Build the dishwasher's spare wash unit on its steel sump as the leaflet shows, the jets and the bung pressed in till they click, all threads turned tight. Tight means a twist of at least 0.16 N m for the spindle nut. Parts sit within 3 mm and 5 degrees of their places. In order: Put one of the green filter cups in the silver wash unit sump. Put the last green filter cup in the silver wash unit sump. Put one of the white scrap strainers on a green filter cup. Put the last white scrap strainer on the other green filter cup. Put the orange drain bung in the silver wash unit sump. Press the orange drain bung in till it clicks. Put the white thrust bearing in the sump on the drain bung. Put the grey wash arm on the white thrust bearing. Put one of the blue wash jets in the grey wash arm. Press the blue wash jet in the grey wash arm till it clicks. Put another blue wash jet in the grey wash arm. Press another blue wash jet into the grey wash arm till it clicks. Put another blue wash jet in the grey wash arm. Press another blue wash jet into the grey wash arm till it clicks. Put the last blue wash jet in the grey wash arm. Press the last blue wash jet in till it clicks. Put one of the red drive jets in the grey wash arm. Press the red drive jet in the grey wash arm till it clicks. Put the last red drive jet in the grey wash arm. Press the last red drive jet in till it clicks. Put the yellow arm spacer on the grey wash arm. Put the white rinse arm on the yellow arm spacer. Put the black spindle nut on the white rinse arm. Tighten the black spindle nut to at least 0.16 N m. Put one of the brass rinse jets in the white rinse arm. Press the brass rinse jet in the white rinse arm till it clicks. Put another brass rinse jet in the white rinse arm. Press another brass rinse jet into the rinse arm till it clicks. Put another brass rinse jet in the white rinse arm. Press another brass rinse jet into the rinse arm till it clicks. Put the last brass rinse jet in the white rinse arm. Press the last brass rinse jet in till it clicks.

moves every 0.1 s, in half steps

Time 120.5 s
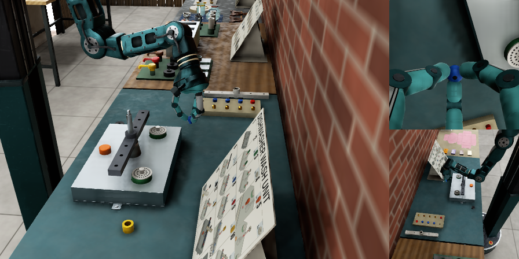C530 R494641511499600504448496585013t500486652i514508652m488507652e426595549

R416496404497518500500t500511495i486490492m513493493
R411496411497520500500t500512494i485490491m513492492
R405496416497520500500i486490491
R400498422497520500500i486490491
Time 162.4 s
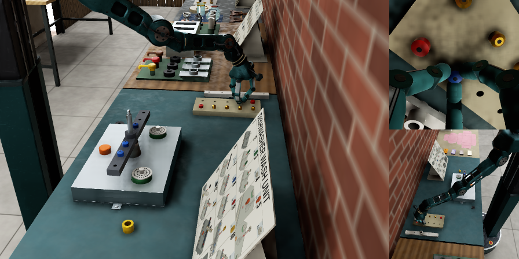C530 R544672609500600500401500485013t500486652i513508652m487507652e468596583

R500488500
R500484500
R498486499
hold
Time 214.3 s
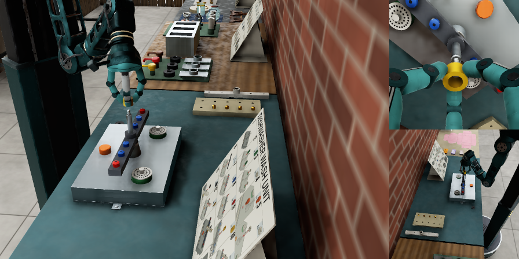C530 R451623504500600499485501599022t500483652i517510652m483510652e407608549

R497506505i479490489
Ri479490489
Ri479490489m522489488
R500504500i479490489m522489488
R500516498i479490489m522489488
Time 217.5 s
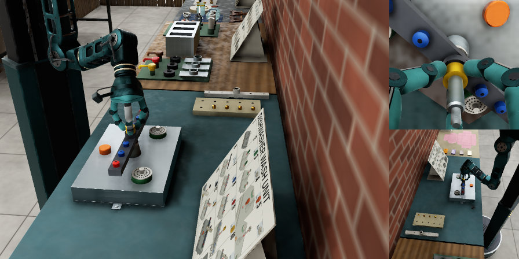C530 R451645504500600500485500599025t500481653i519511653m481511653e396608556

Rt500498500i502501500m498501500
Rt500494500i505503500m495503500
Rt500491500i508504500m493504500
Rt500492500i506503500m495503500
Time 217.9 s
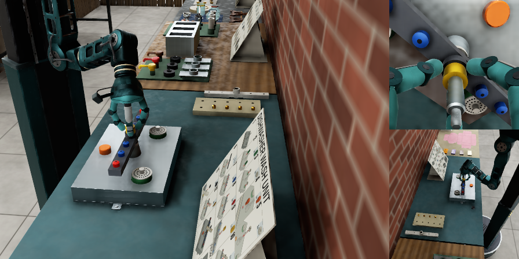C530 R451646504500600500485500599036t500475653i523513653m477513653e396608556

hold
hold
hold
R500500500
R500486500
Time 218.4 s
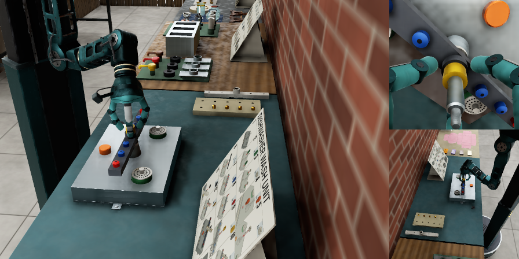C530 R451645504500600500485500599044t500470653i526515653m474515653e396608556

R500468500
R500448500
R502436500
R503436497
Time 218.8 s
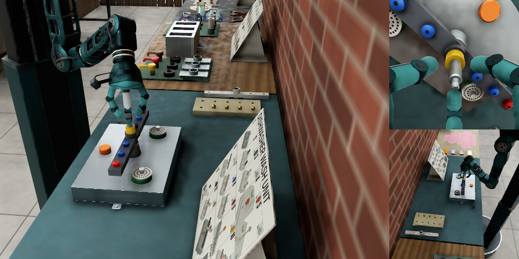C530 R451634504500600500485500599044t500470653i526515653m474515653e400608554

R507442494500498500500
R513444495498496500500
R526444496498492500500
R552456504500484500500
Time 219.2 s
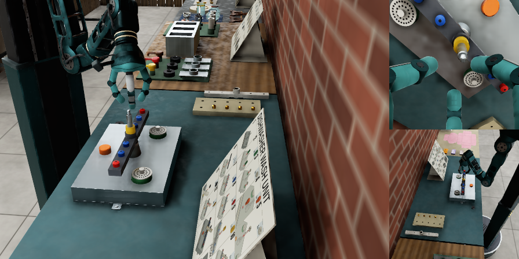C530 R455621503500600498481502598044t500470653i526515653m474515653e408608549

R575478511500476500500
R574508515502476501500
R560528516502480501500
R538534513502486500500
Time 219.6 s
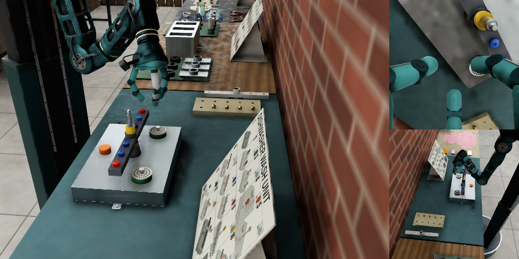C530 R468622506499600500467500594044t500470653i526515653m474515653e417606545

R521530509
R509520504
R502508501
hold
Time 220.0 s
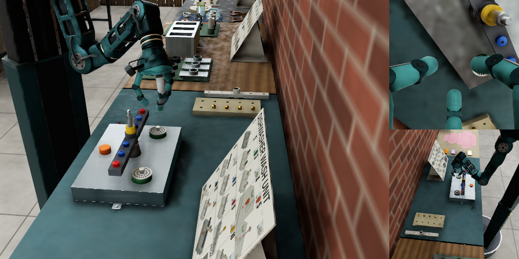C530 R471626507500600500464500593044t500470653i526515653m474515653e416607546

R500502500500498500500
hold
hold
hold
B502500506
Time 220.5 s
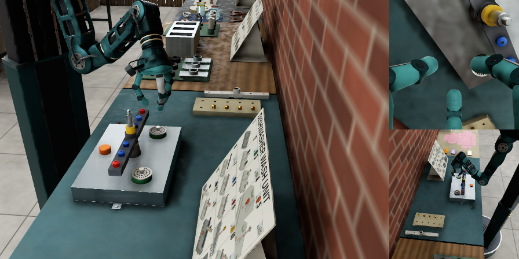C530 R471626507500600500463500593044t500470653i526515653m474515653e416607546

B504500516
B508500530
B511500541
R502502502 B514501552
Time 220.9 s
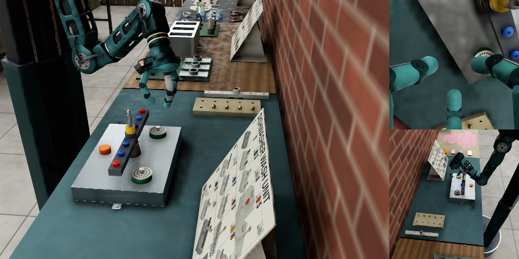C530 R476626510500600500458500591044t500470653i526515653m474515653e419607547

B517501561
R502502502 B519501569
B520501573
B521502579
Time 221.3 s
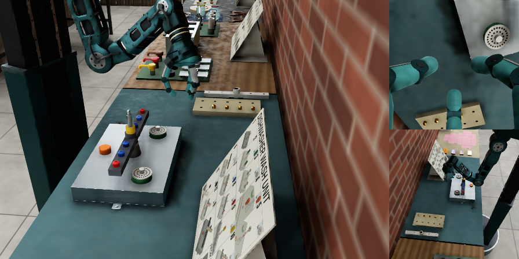C530 R493626526500600500440500580044t500470653i526515653m474515653e429607549

B522502581
B522502581
B522502578
B521502576
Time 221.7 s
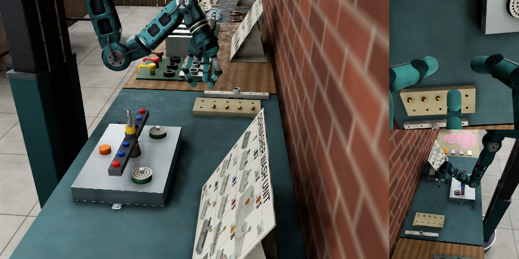C530 R505626544500600500425500566044t500470653i526515653m474515653e439607554

B519501570
B517501563
B515501555
B513501547
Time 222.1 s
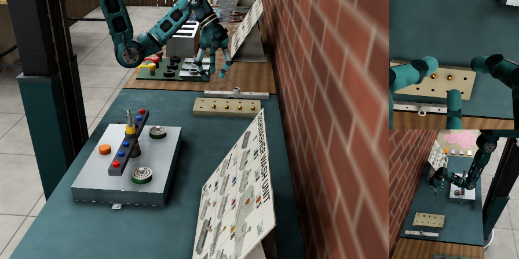C530 R515626565500600500412500548044t500470653i526515653m474515653e447607560

B510501535
R499502497 B506500523
B503500511
hold
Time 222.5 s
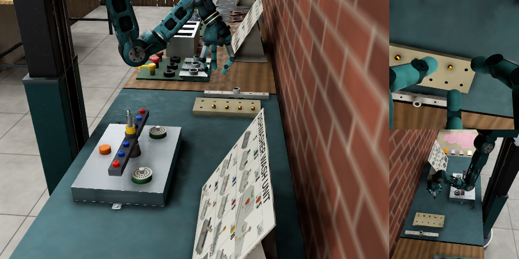C530 R517626572500600500409500541044t500470653i526515653m474515653e449607562

hold
hold
hold
hold
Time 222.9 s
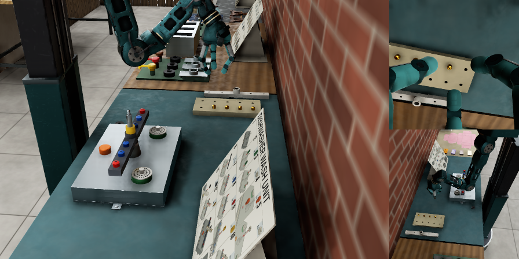C530 R517626572500600500409500541044t500470653i526515653m474515653e449607562

R500504500
R500514500e500512500
R500530500e500530500
R500546500e498542499
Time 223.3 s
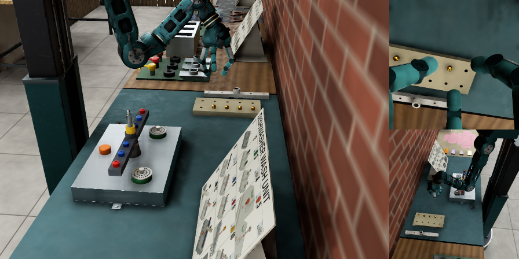C530 R517629572500600500409500541044t500470653i526515653m474515653e449609562

R500556500e494544499
R500554500e494544499
R500546500e500542500
R500540500e502542501
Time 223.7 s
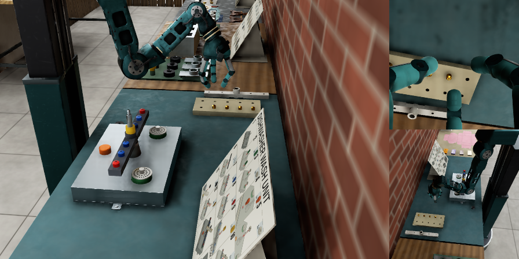C530 R517640572500600500409500541044t500470653i526515653m474515653e448618562

R500542500e502542501
R500542500e502542501
R500536500e505542503
R500522500e508532502
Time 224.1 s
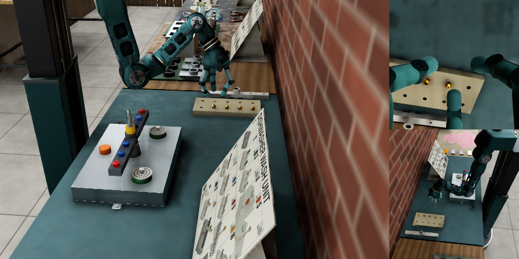C530 R517648572500600500409500541044t500470653i526515653m474515653e449627562

hold
hold
hold
hold
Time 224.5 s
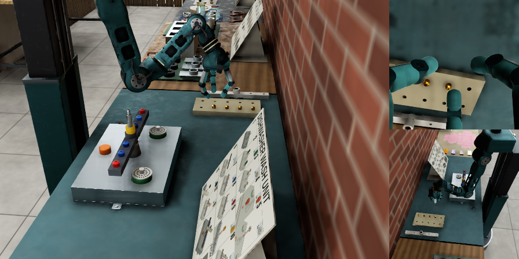C530 R517648572500600500409500541044t500470653i526515653m474515653e449629562

R502504501
R513508514502502501500
R526512531502504501500
R541516549501506503500
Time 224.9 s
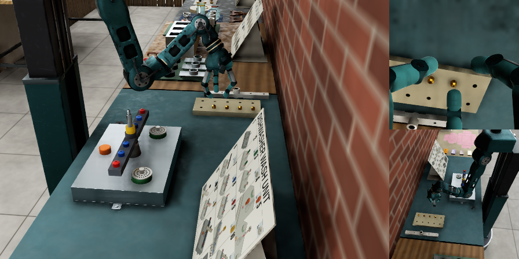C530 R520650577499600500410499543044t500470653i526515653m474515653e452629564

R551518567502508504500
R560520588502510504500
R562522604503512502500
R559522613502514501500
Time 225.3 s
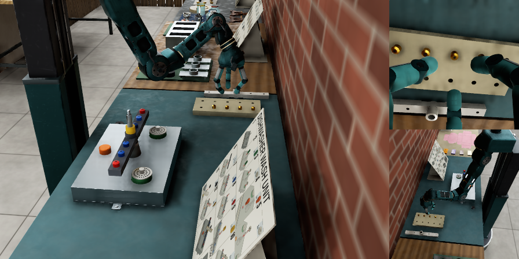C530 R532654595497600502413496550044t500470653i526515653m474515653e464623573

R551520618500514500500
R542518622499512497500
R531518618498510496500
R520518604498508496500
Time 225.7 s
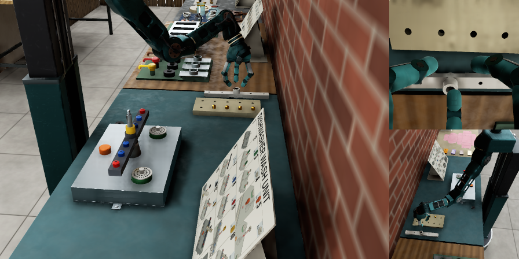C530 R540657617498600501417497556044t500470653i526515653m474515653e475613588

R510518587499506497500
R502516564500504496500
R501512542
R500508521499502497500
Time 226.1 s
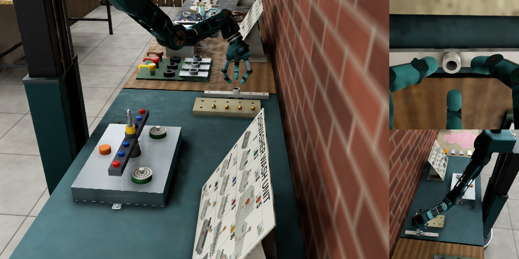C530 R542660632500600500419500559044t500470653i526515653m474515653e479605598

hold
hold
hold
hold
R504518505
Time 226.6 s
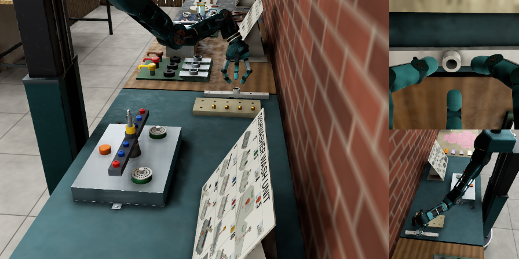C530 R542660633500600500420501559044t500470653i526515653m474515653e479604599

R507536509
R507548509
R502552504
R502542501
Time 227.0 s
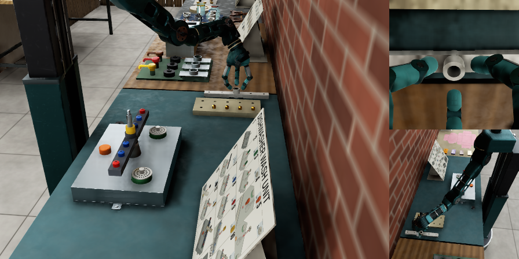C530 R543667634500600499420500559044t500470653i526515653m474515653e481602600

R500530500
hold
R498506499
R500502500
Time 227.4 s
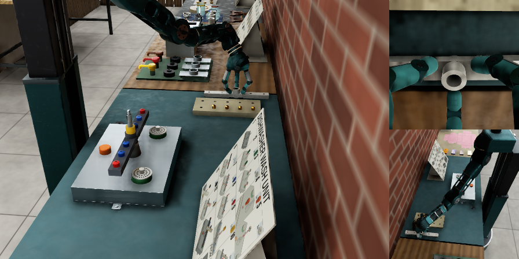C530 R543672634500600500420500560044t500470653i526515653m474515653e481601601

hold
hold
Rt500503500i497498500m503498500
Rt500505500i495497500m505497500
Rt500505500
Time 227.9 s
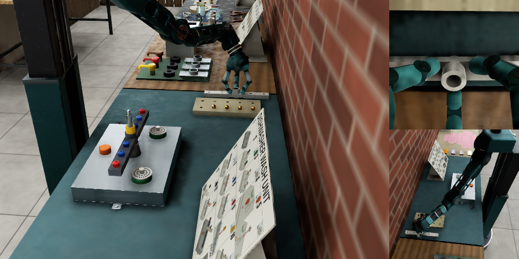C530 R543672634500600500420500559036t500474653i523513653m477513653e481601601

Rt500505500i495497500m505497500
Rt500505500i495497500m505497500
Rt500505500i495497500m505497500
Rt500505500i495497500m505497500
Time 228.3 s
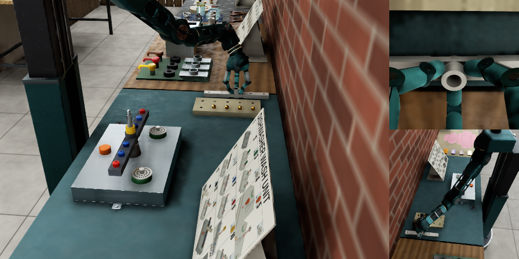C530 R543672634500600500420500559026t500479653i519511653m482511653e481601601

Rt500501500i498499500m501499500
Rt500512494i485492492m516491491
Rt500523487i472484480m529483479
R500500500t500531480i463479469m538478468
R500490500t500527484i467481474m534480473
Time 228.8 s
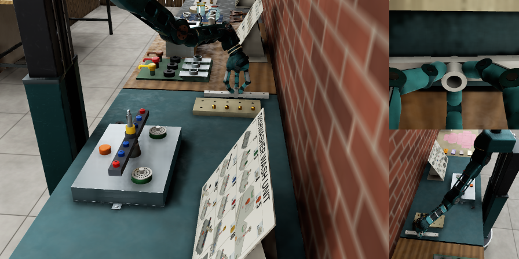C530 R543672634500600500420500559021t500482652i516509652m483510652e481601601

R500478500t500521489i473485482m528484481
R500474500t500520489
R500478500
R498488499t500523487i470483478m531482477
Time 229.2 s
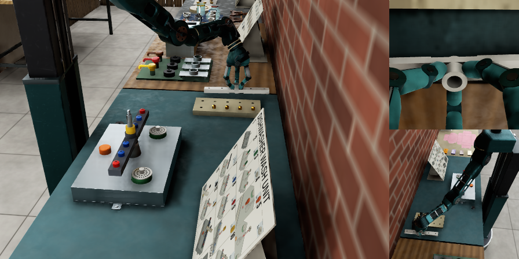C530 R543667634501600500420501559021t500482651i516509652m483510652e480602600

Rt500525485i467481475m534481474
Rt500528483i464480471m537479470
hold
R502500501
R502492501e503490499
R500480500e501478498
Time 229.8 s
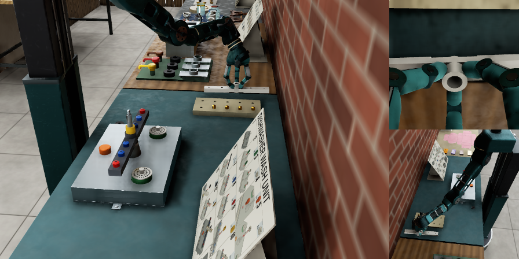C530 R543666634500600500420500559021t500482651i516509652m483510652e480602600

R500468500e501464498
R498456499e501458498
R499446497e501458498
R498446499e499458497
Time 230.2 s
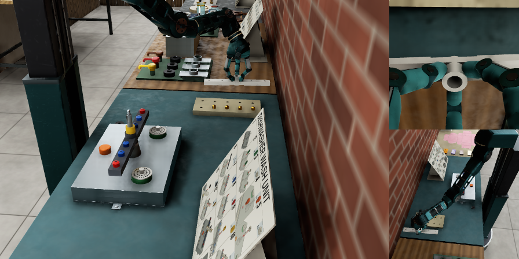C530 R543657634500600500420500559021t500482651i516509652m483510652e480594600

R500454500e501456498
R500460500e502456501
R500460500e502456501
R500458500e503456499
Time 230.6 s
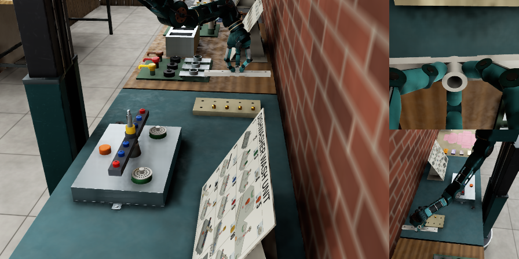C530 R543648634500600500420500559021t500482651i516509652m483510652e480585600

R500458500e502456501
R500460500e503456499
R500460500e501456498
R500462500e501456498
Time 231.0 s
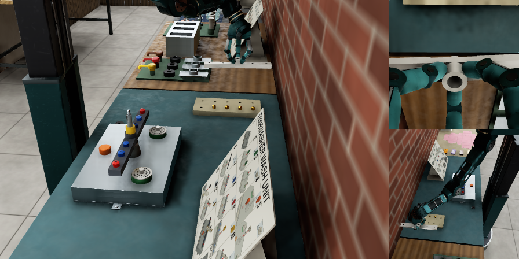C530 R543639634500600500420500559021t500482651i516509652m483510652e480575600

R500470500e502456501
R500484500e502470501
Ri464481471m537480470
Ri464481471m537480470
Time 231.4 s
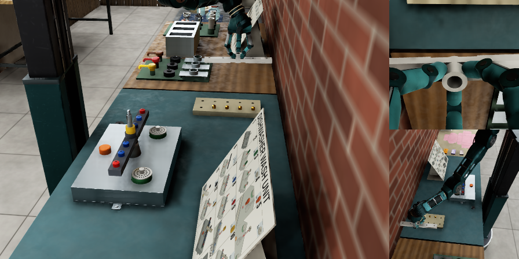C530 R543634634500600500420500559021t500482651i516509652m483510652e480569600

Ri464481471m537480470
Ri464481471m537480470
Ri464481471m537480470
Ri464481471m537480470 B497500501
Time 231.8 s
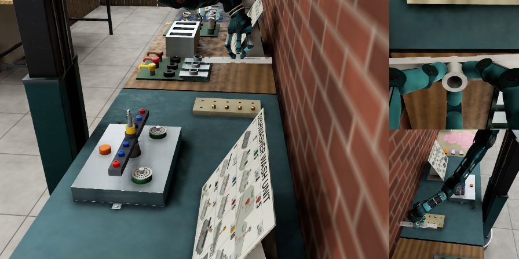C530 R543634634500600500420500559021t500482651i516509652m483510652e480569600

Ri464481471m537480470 B490500505
R498500499i464481471m537480470 B480500510
R494498499500500500500i464481471m537480470 B470500515
Ri464481471m537480470 B460499519
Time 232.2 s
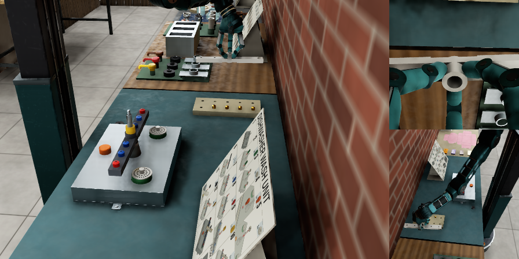C530 R535635637500600500418500558021t500482651i516509652m483510652e472569602

Ri464481471m537480470 B452499524
R494498501i463481471m537480470 B444499527
Ri463481471m537480470 B439498529
Ri463481471m537480470 B434498532
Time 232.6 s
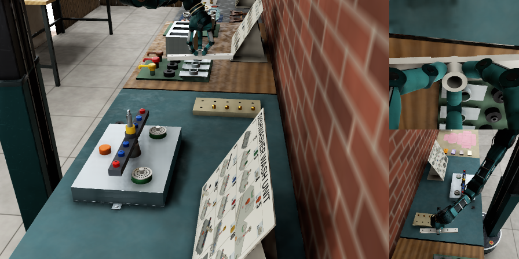C530 R500635646500600500413500550021t500482651i516509652m483510652e446569605

R497500500t500527484i463481471m537480470 B431498533
Ri463481471m537480470 B429498532
Ri463481471m537480470 B428498535
Ri463481471m537480470 B430498534
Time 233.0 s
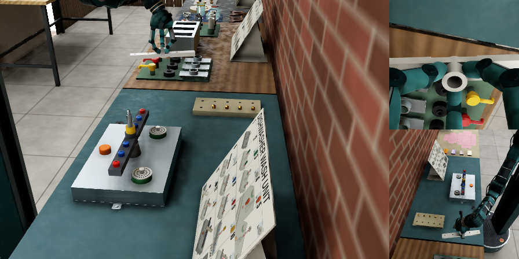C530 R461634653500600500409500541021t500482651i516509652m483510652e412569606

Ri463481471m538480470 B433498532
Ri463481471m538480470 B438498530
Ri463482471m538480469 B444498527
Ri463482470m537480469 B451499523
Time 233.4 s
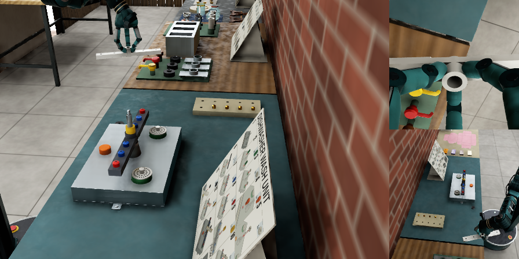C530 R430634655500600500406500534021t500482651i516509652m484509652e381569605

Ri463482471m537480470 B459499518
R506502497i463482471m538480470 B468499515
Ri463482471m538480470 B477499511
Ri463482471m538480470 B487500505
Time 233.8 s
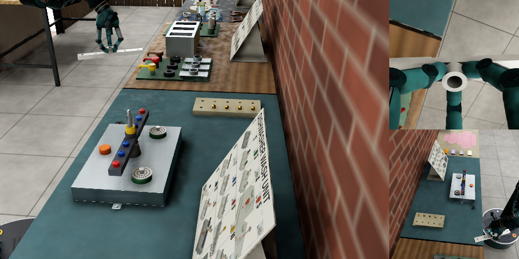C530 R410634655500600500404501529021t500482651i516509652m484509652e364570602

Ri463482471m538480470
Ri463482471m538480470
Ri463482470m538481469
R501502502i463482470m538481469
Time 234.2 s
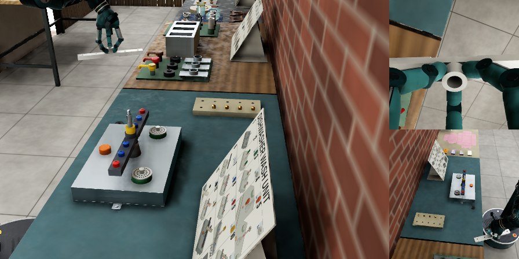C530 R411635655500600500404500529021t500482651i516509652m484509652e363569602

Ri463482470m538481469
Ri463482471m538481469
Ri463482471m538481469
Ri463482471m538481469
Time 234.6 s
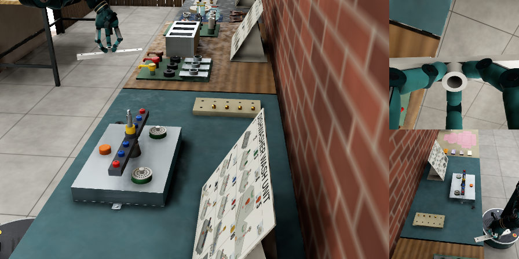C530 R410634655500600500404500529021t500482651i516509652m484509652e363569602

Ri463482470m538481469
Ri463482470m538481469
R502500499i463482470m538481469
R514498488500502500500i463482471m538481469
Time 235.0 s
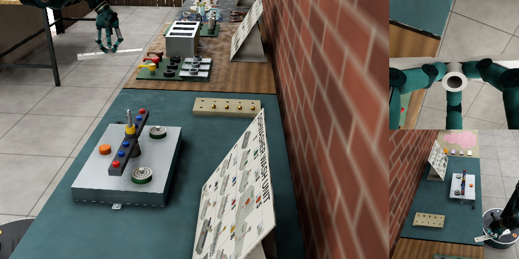C530 R411634655500600500404500529021t500482651i516509652m484509652e363569602

R529494475500504503500i463482471m538481469
R547492460501506504500i463482470m538481469
R563488447501508504500i463482470m538481469
R577486430501510504500i463482470m538481469
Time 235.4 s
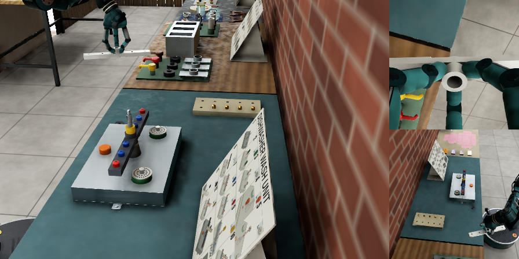C530 R422632646497600500406497534021t500482651i516509652m484509652e368570598

R582482417502510506500i463482470m538481469
R583482406502510506500i463482470m538481469
R582480402501510504500i463482470m538481469
R575482397501508504500i463482470m538481469
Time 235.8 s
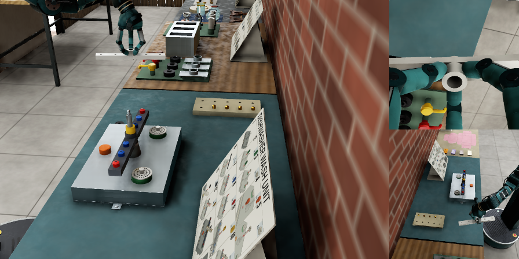C530 R439628626494600502409493541021t500482651i516509652m484509652e377572589

R570482394503508503500i463482470m538481469
R562484390503508503500i463482470m538481469
R558482388501508502500i463483470m538481469
R551482386501508502500i463483470m538481469
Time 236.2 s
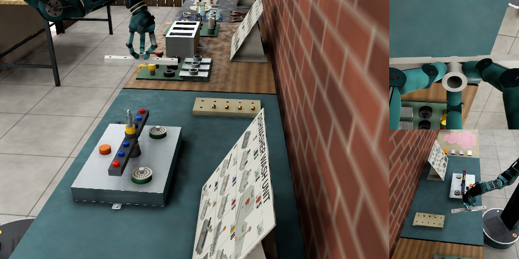C530 R451624603492600504411490546021t500482651i516509652m484509652e383574577

R545482380500508500500i463483470m538481469
R539484378502508499500i463483471m538481469
R533484378502506499500i463483471m538481469
R526484376500506497500i463483471m538481469
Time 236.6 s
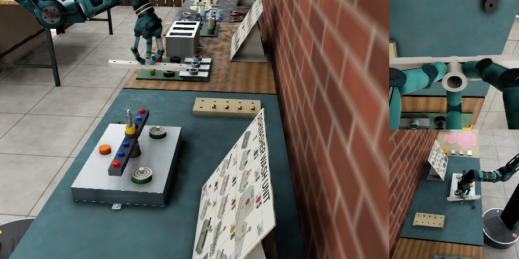C530 R458621581492599506414490550021t500482651i516509652m484509652e387576565

R520484375499506498500i463483471m538481469
R512486375499506498500i463483471m538481469
R506486374497506497500i463483470m538481468
R499488372497506497500i463483470m538481468
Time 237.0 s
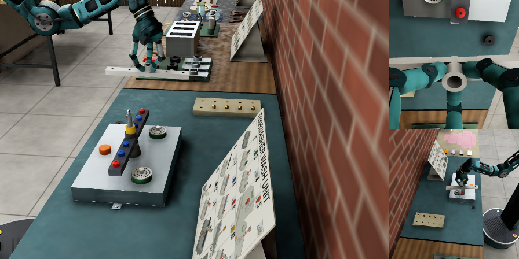C530 R461617551494600506416492554021t500482651i516509652m484509652e387578553

R493488375497506497500i462483471m538481469
R488490374496506495500i462483471m538481469
R481494375496506495500i462483471m538481469
R473498379496504495500i462483471m538481469
